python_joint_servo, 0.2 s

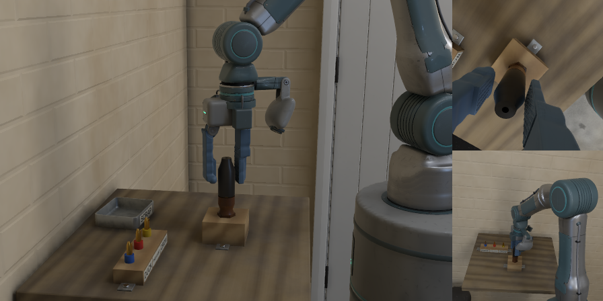R joints -44 11 121 0 48 -88, 335 294 121, 0 0 -100, -74 -67 0, 41. Torso joints 126. Camera -118 1258 449, 43 -87 -25, -90 -44 0
arm.servo_j([-0.768, 0.195, 2.111, 0.002, 0.835, -1.537])
arm.gripper.move(0.041)
torso.move(0.126)

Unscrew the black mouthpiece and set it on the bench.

arm.servo_j([-0.790, 0.203, 2.100, 0.003, 0.838, -0.957])
